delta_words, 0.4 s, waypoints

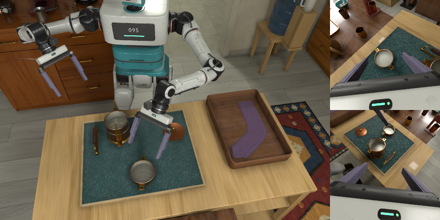R -410 825 833, 42 82 -39, -68 0 -73, 128. L -80 926 575, -33 78 -53, -85 -1 52, 128. Base. Camera 1086, 0 77 64, 100 0 0

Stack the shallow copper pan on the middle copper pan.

R right 0 tipaway 0 L left 2 down 87 near 29 tipnear 1 B500500500
